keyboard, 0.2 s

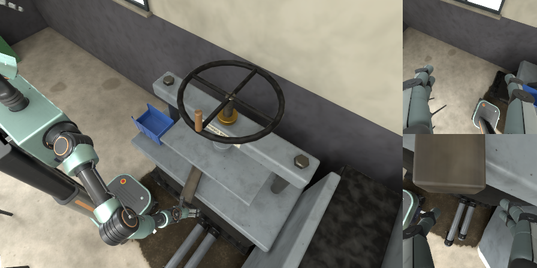R -74 1259 279, 33 89 33, 93 -24 -28, 109, tips 0 -64 146, 12 63 147, -12 63 146. L -879 531 999, 13 77 62, 97 4 -24, 126, tips 0 75 145, 12 -74 147, -12 -74 147. Camera 1247, 0 85 52, 100 0 0

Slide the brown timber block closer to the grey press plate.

R> a1 r4 w1 i7
